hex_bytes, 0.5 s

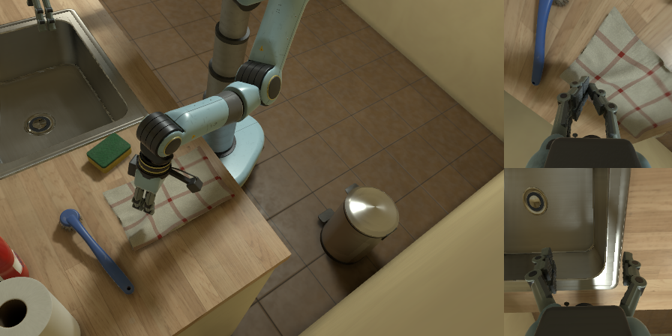R -508 847 1028, -13 99 -10, -59 0 81, 104. L -106 832 416, -14 97 -18, 28 21 94, 0. Camera 900, 14 83 55, 99 -17 0

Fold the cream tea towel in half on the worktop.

80080080080080080000076E5BB9E17F97E1BC7FFF
